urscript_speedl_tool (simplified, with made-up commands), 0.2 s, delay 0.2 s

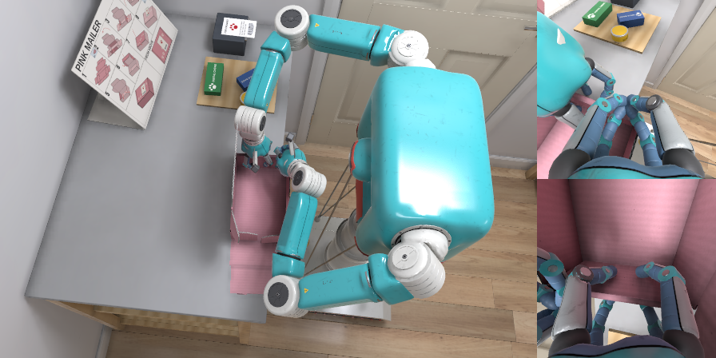R 30 1216 622, 14 99 -2, -72 11 69, 38, tips 0 -26 122, 26 0 122, 0 25 122, -26 0 122. L 98 1177 628, -27 62 74, 52 -56 65, 2, tips 0 9 123, 6 0 124, 0 -7 120, -5 0 120. Base. Camera 2115, 4 91 41, 100 -5 0

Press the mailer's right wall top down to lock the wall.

right: speedl(in_tool([-0.007, 0.036, -0.070, -0.57, -0.16, 0.20]), a=5)
right: rq_move(200)
right: set_thumb([0.000, 0.018, -0.009])
right: set_index([-0.026, 0.000, -0.009])
right: set_middle([0.000, -0.025, -0.011])
right: set_ring([0.026, 0.000, -0.009])
left: speedl(in_tool([0.000, 0.000, 0.000, 0.00, 0.00, 0.00]), a=5)
left: rq_move(255)
left: set_thumb([0.000, 0.000, 0.000])
left: set_index([0.000, 0.000, 0.000])
left: set_middle([0.000, 0.000, 0.000])
left: set_ring([0.000, 0.000, 0.000])
set_base([0.000, 0.000, 0.00])
